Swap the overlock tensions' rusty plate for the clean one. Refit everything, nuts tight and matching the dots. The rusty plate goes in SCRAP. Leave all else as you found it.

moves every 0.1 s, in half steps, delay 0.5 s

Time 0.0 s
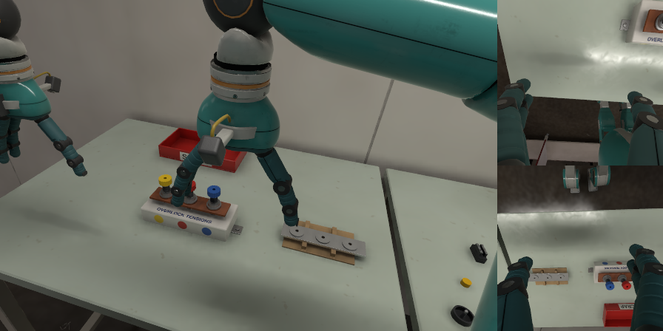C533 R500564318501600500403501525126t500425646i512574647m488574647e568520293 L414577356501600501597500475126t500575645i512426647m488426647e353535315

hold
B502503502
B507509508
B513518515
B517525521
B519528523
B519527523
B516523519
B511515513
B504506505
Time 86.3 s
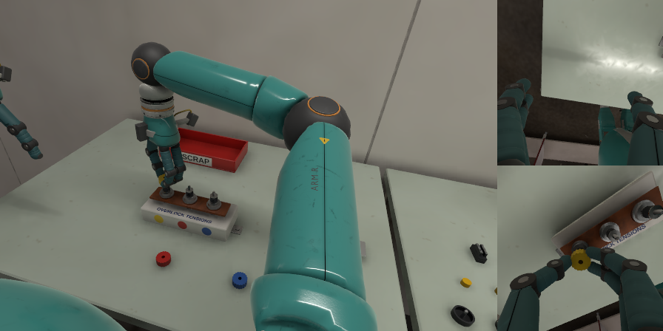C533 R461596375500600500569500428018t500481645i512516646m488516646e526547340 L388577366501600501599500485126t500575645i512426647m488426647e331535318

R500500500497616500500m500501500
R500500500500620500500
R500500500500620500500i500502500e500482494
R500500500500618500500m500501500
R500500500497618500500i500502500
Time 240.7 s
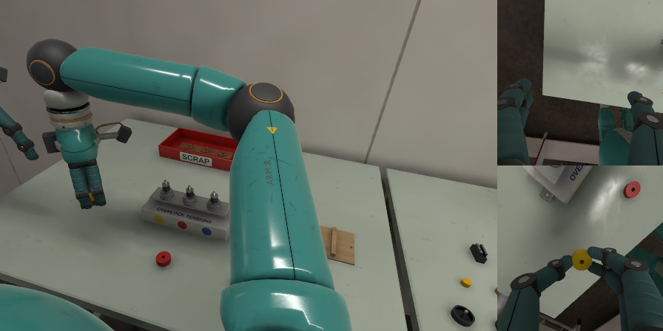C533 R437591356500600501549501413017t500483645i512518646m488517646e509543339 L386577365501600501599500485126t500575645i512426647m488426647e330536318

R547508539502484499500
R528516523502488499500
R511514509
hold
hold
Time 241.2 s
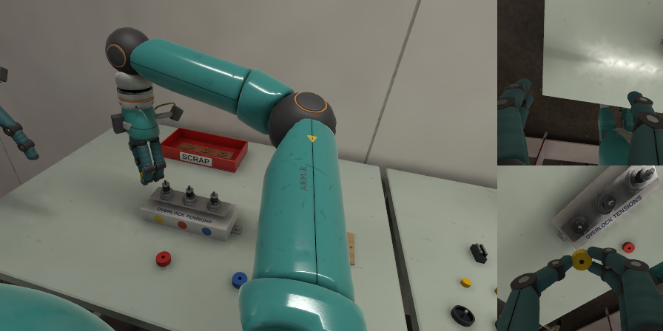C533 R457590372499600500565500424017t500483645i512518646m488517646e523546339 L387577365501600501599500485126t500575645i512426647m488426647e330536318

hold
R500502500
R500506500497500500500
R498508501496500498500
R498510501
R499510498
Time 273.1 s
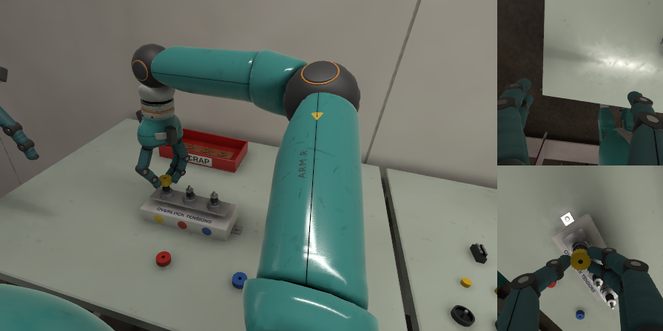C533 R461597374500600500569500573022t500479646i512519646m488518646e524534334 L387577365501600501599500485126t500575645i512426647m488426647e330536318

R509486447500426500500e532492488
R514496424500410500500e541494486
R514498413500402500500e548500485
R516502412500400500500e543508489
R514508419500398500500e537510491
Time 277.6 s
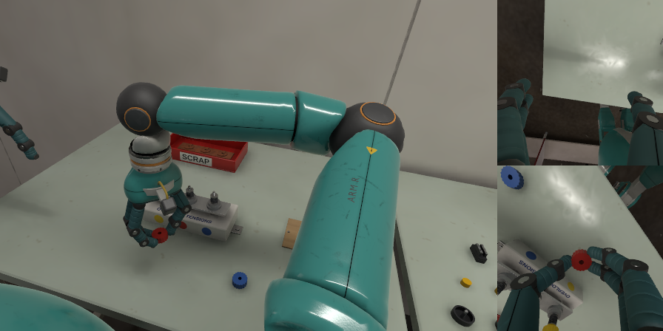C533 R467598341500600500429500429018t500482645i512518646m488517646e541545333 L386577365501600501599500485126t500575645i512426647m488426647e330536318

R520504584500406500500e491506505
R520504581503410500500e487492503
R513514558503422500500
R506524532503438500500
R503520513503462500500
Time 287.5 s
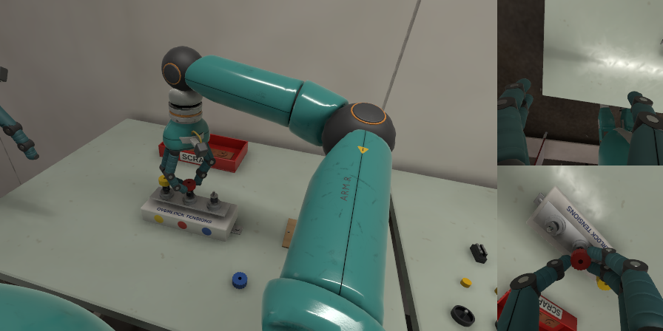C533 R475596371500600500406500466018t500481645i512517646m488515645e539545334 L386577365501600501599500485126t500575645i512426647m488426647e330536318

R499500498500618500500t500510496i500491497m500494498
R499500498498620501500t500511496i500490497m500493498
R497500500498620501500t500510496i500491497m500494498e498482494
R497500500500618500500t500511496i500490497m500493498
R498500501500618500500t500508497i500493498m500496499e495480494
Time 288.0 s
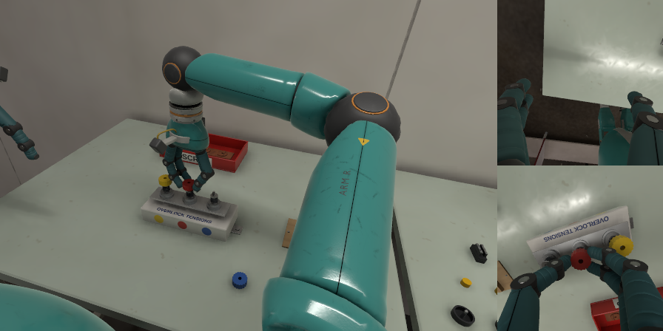C533 R475596371500600500421500561018t500481645i512517646m488515646e539542333 L387577365501600501599500485126t500575645i512426647m488426647e330536318

R498500501498618501500t500510496i500492497m500495498
R498500501498618501500t500511496i500491497m500494498e493478492
R498500501499620498500t500512495i500490496m500492497
R498500501499620498500
R500500503500618500500e493478492
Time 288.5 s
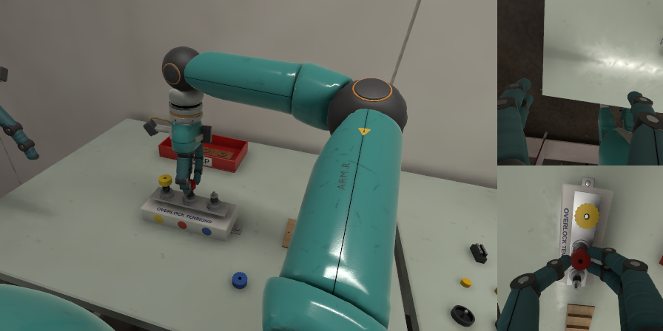C533 R475596370500600500531500595018t500481646i512517646m488515646e538536331 L387577365501600501599500485126t500575645i512426647m488426647e330536318

R501500502500612500500t500511496i500491497m500494498
R501500502500570500500t500512496i500490497m500493498
R501500502500524500500
R501500502500504500500t500508497i500493498m500496499
Rt500510496m500495498
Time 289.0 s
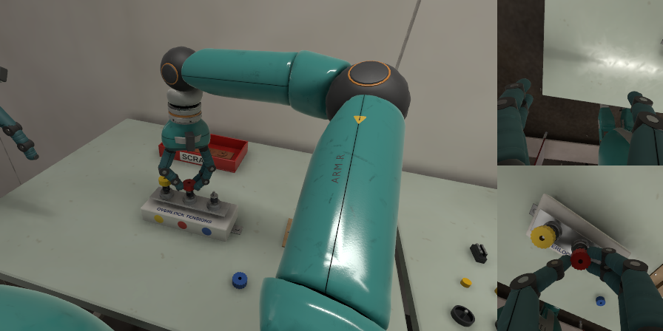C533 R475597370500600500597500524018t500481645i512517646m488515645e537532330 L386577365501600501599500485126t500575645i512426647m488426647e330536318

Rt500508497i500494498
R501500502500498500500t500503499i500498499m500498499
R501500502500494500500t500499500i500501500m500501500
R501500502500482500500t500498500i500502500m500502500
R501500502500464500500t500498500i500502500m500503500
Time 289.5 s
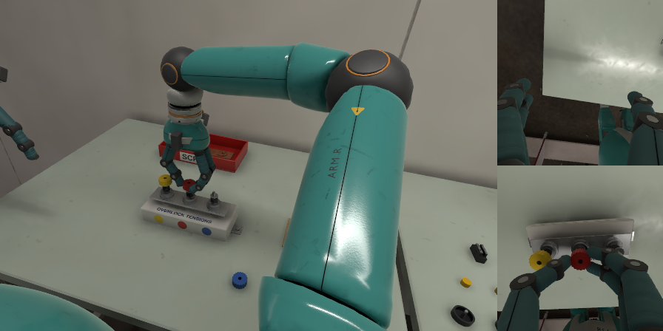C533 R475597370500600500596500471019t500480645i512517646m488515646e536529329 L386577365501600501599500485126t500575645i512426647m488426647e330536318

R500500500500430500500i500502500e505512503
R499500498501398502500
R500500500501384502500e505516506
R500500500500382500500
R500500500502380499500
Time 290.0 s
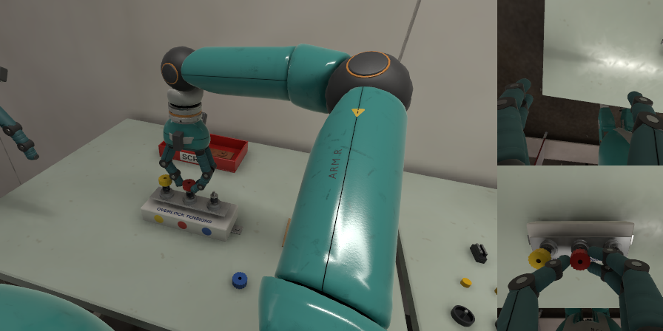C533 R475597371500600500599500486023t500478646i512519646m488517645e536530329 L386577365501600501599500485126t500575645i512426647m488426647e330536318

R502502499503380500500m500501500e507522508
R500500500501380502500i500501500m500502501
R500500500500382500500e504516505
R500502500500382500500
R500500500502380499500m500501500
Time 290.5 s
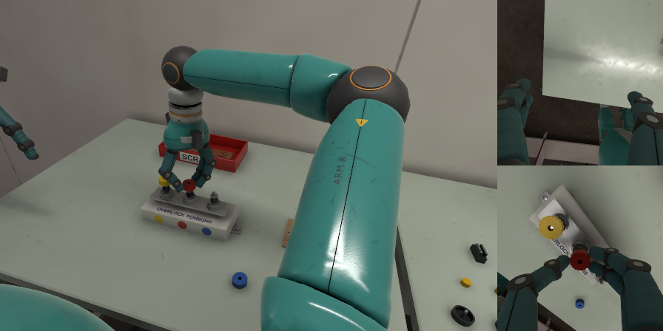C533 R475597371500600500562500578025t500477646i512520646m488519645e538535331 L386577365501600501599499485126t500575645i512426647m488426647e330536318

R500500500502380499500m500501500e501514504
R500500500500382500500
R500500500500382500500e501514504
R500500500501382502500
R500500500501380502500e501514504
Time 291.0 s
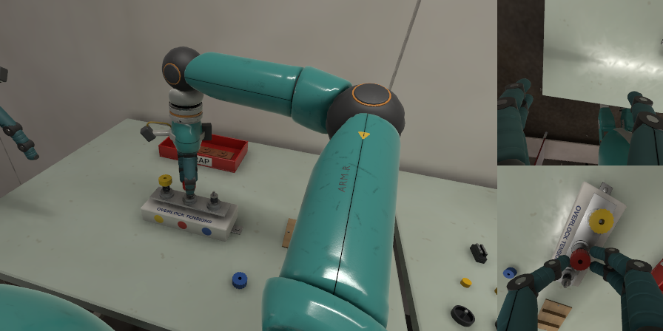C533 R475597371500600500456500590026t500477646i512521647m488520646e539541332 L386577365501600501599500485126t500575645i512426647m488426647e330536318

R500502500500382500500
R500500500502382499500
R500500500503380500500e501508502
R500500500501380502500
R500500500500382500500
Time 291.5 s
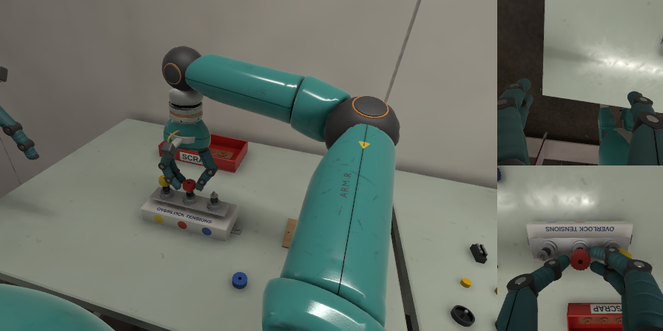C533 R475597371500600500400500500027t500477646i512521647m488521646e540545333 L387577365501600501599500485126t500575645i512426647m488426647e330536318

R500500500502382499500e498514504
R500500500502380499500
R499500498501382502500e501508502
R500500500501390502500
R500500500500430500500
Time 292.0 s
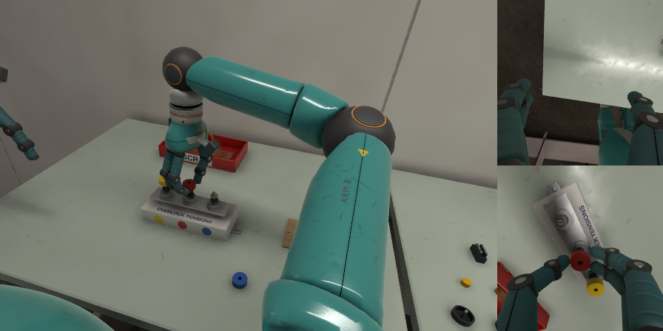C533 R475597371500600500456500410027t500477646i512521647m488521646e539549335 L387577365501600501599500485126t500575645i512426647m488426647e330536318

hold
R500500500
hold
Rt500505500i500496500m500496500
Ri500495500
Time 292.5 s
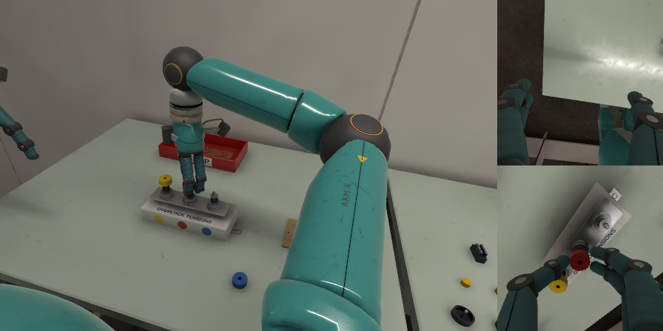C533 R475597371500600500549500413027t500477646i512521647m488521646e539551335 L387577365501600501599500485126t500575645i512426647m488426647e330536318

R500500500500506500500t500501500m500496500
R500500500500518500500t500503499i500499500m500500499
R502500499500536500500t500507497i500497498m500497499
R502500499500570500500t500511496i500495498m500496498
R502500499499602498500t500509497i500496498m500497499e502486496
R502500499499616498500t500509497m500496499
R502500499499620498500t500510496i500495498m500496499
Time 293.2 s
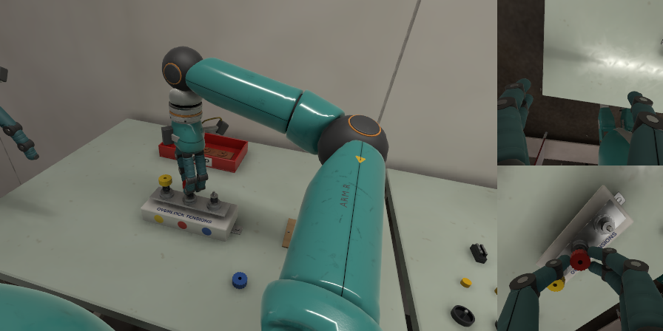C533 R475597371500600500549500413022t500479646i512518647m488518646e539551335 L386577365501600501599500485126t500575645i512426647m488426647e330536318

R502500499500620500500t500512496i500494498m500494498e503484495
R500500497498620501500i500492498m500493498
R500498497498620501500t500512496
R500498497497620500500e497484497
R499500498499620498500
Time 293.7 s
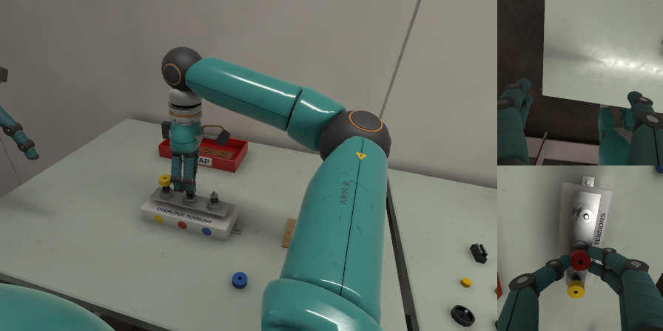C533 R475597371500600500469500405020t500480645i512517646m488517645e539549335 L386577365501600501599500485126t500575645i512426647m488426647e330536318

R499500498500618500500i500492497e500482494
R499500498498618501500t500510496i500493497m500495498
R499500498498618501500t500511496m500494498
R497500500499620498500t500508497i500495498m500496498e498482494
R498498501499620498500t500509497i500494498m500495498
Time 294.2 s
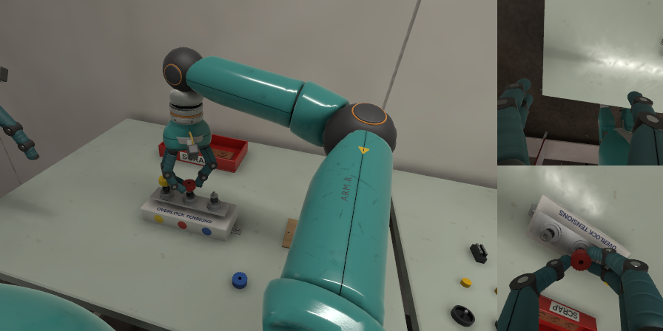C533 R475597371500600500401500488019t500481645i512517646m488517646e539545334 L387577365501600501599500485126t500575645i512426647m488426647e330536318

R498498501498618501500e498480494
R498500501500618500500t500511496i500493498m500494498
R500500500500620500500t500512495i500492497m500493498
R498500501500620500500e496480493
R500498503500620500500t500512496
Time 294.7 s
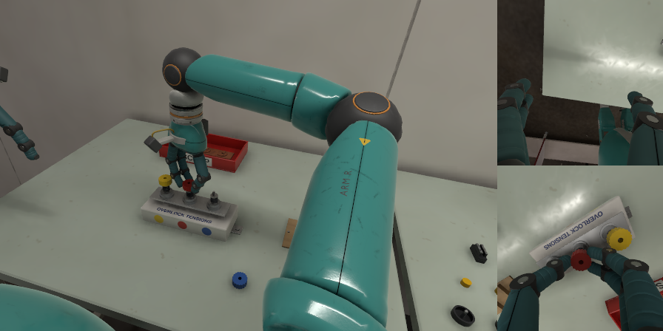C533 R475597371501600500446500584019t500481645i512517646m488517645e539541332 L387577365501600501599500485126t500575645i512426647m488426647e330536318

R501498502500620500500
R501500502498618501500e493476492
R501500502498618501500
R501500502499620498500
R501500502499612498500
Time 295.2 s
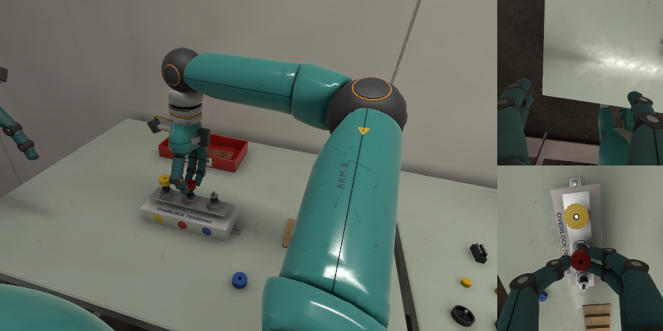C533 R475597370500600500542500591019t500481645i512517646m488516645e538536331 L386577365501600501599500485126t500575645i512426647m488426647e330536318

R501500502500570500500
R503500500500524500500
R503500500500504500500
hold
hold
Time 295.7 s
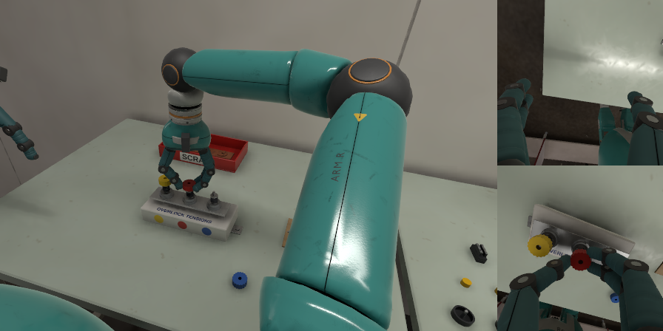C533 R475597371500600500600500492019t500481645i512517646m488516645e536530329 L386577365501600501599500485126t500575645i512426647m488426647e330536318

R503500500500496500500t500509497i500495499m500495499
R503500500500492500500t500503499i500498499m500498499
R503500500500482500500t500499500i500501500m500501500e499496498
R501500502500464500500t500498500i500502500m500502500
R500500500500430500500i500502500m500503500
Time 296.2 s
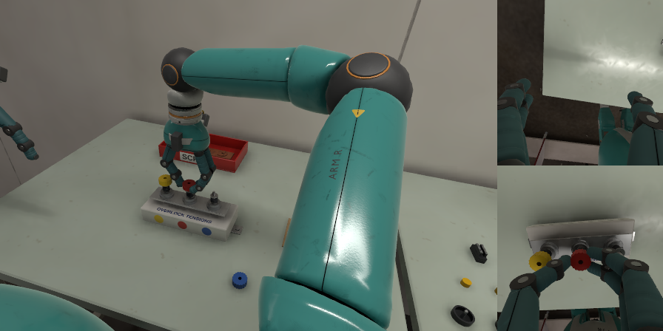C533 R475597371500600500596500471019t500481645i512517646m488516645e536530329 L386577365501600501599500485126t500575645i512426647m488426647e330536318

R502500499500400500500
R500500500502386499500m500501500e504518507
R500500500502384499500
R500500500500384500500
R500500500501384502500e507518505
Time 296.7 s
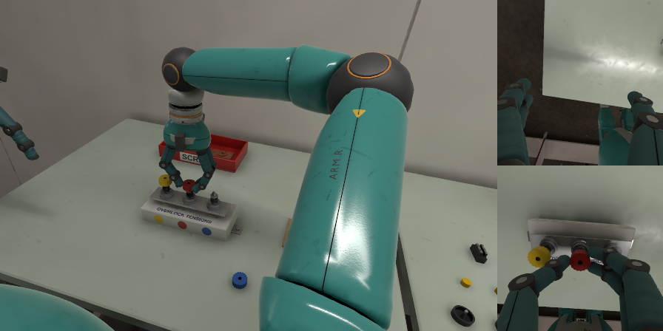C533 R475597371500600500600500501023t500478646i512519646m488518645e537531329 L386577365501600501599500485126t500575645i512426647m488426647e330536318

R500500500501384502500m500501501
R500500500500384500500
R500500500500384500500i500501500e502516506
R500500500503384500500m500501500
R499500498503384500500
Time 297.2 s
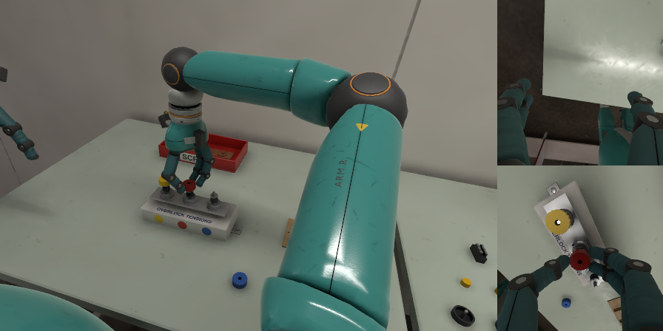C533 R475597371500600500546500589024t500478646i512520646m488519645e538536331 L387577365501600501599500485126t500575645i512426647m488426647e330536318

R500502500500384500500t500499500e503514503
R500500500500384500500
R500498500502384499500i500501501
R500500500502384499500e501516504
R500502500500384500500m500501501
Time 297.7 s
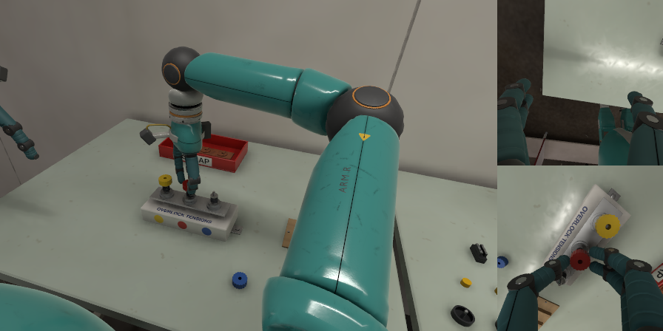C533 R475597371500600501442499581025t500478646i512520646m488520646e539542333 L386577365501600501599500485126t500575645i512426647m488426647e330536318

R500500500501384502500t500501500e500508503
R500502500500384500500m500501500
R500498500502384499500
R500500500501384502500e500510503
R500500500501384502500
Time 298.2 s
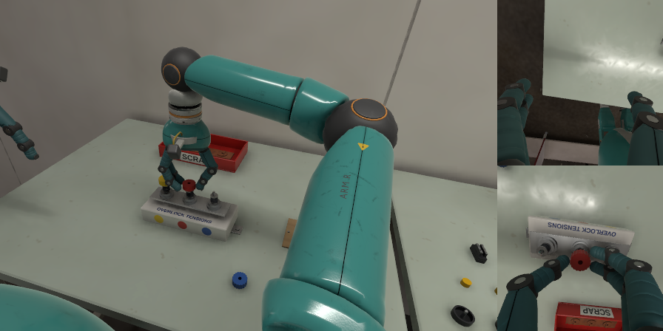C533 R475597371500600500401500485027t500477646i512522647m488521646e539546334 L387577365501600501599500485126t500575645i512426647m488426647e330536318

R500500500502384499500
R500500500502384499500e500512503
R500500500501384502500
R500502500501384502500
R500502500500392500500e500510503
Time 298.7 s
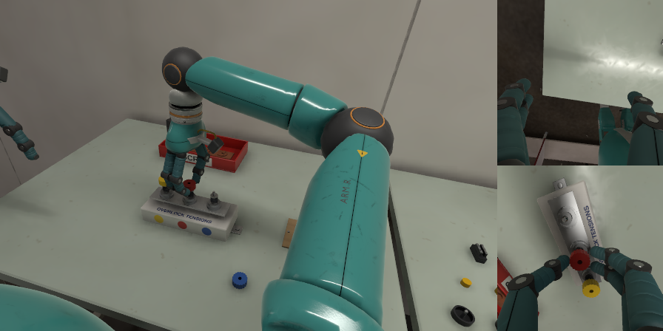C533 R475597371500600500467500405027t500478646i512522647m488522646e540549335 L386577365501600501599500485126t500575645i512426647m488426647e330536318

R500500500500432500500
R500498500502476499500
hold
R500500500
Rt500505500i500495500m500496500
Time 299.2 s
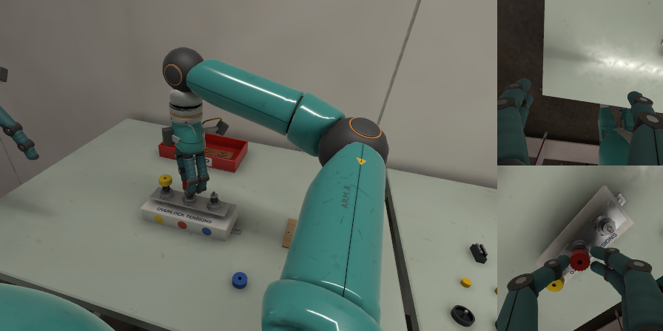C533 R475597371500600500560500420027t500478646i512522647m488522646e539552335 L387577365501600501599500485126t500575645i512426647m488426647e330535318

R500500500500502500500t500506500i500494500
R500500500500506500500t500502500m500496501
R502500499500518500500t500502499i500499499m500500499
R502500499500536500500t500507497i500496498m500497499
R502500499498570501500t500510496i500495498m500496498e500492497
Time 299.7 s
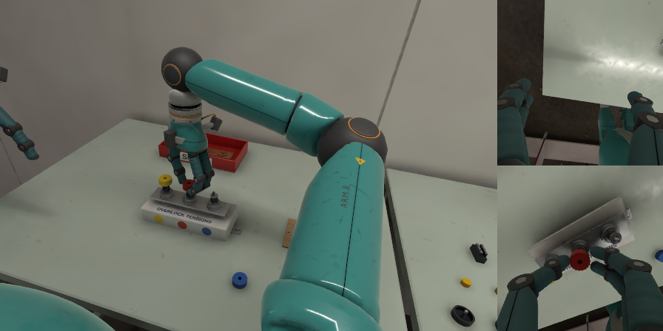C533 R475597371500600500575500434026t500478646i512521647m488521646e539552336 L386577365501600501599500485126t500575645i512426647m488426647e330535318

R500500500498600501500i500496499
R502500499499614498500t500510497i500495499m500496499
R502500499499616498500t500511497i500494498m500496499e502486496
R502500499498616501500t500512496i500493497m500495498
R502500499498616501500t500513495i500492497m500494498e502484496
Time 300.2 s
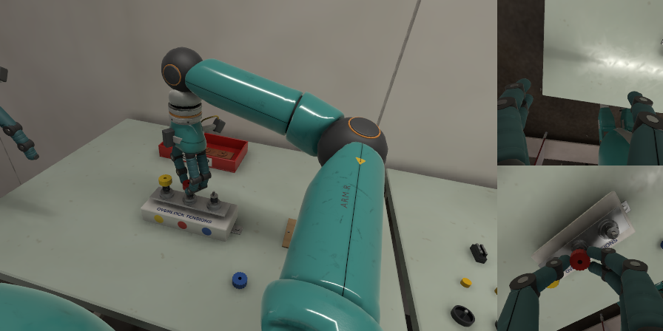C533 R475597371500600500552500414019t500480646i512517646m488517646e539552335 L386577365501600501599500485126t500575645i512426647m488426647e330536318

R500500497497618500500
R500500497499616498500
R499500498499616498500m500493498e499484496
R499500498498616501500
R499498498498618501500
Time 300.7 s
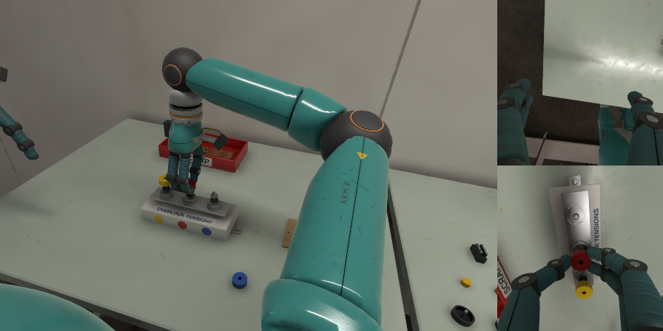C533 R475597371500600500458500409018t500482645i512516646m488516646e540549335 L386577365501600501599499485126t500575645i512426647m488426647e330536318

R499500498500616500500e499484496
R499500498500616500500
R499498498498616501500
R498500501498616501500e496482495
R498500501499616498500
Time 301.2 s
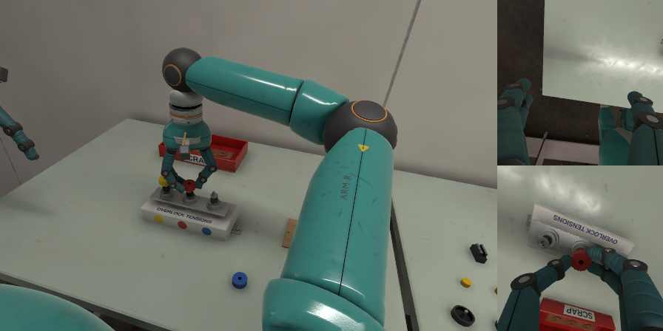C533 R475597371500600500400500507017t500482645i512517646m488516646e539545334 L387577365501600501599500485126t500575645i512426647m488426647e330536318

R498500501499616498500
R498500501500616500500e498482494
R501500502500616500500
R501500502498616501500
R501500502498618501500e496478493
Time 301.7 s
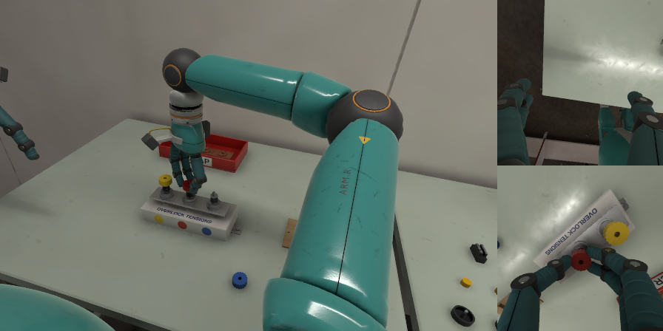C533 R475597370500600500460500592017t500482645i512517646m488516646e539540332 L387577365501600501599500485126t500575645i512426647m488426647e330536318

R501500502500618500500
R501500502499616498500
R501500502499616498500
R501500502500616500500e493478492
R503500500500608500500
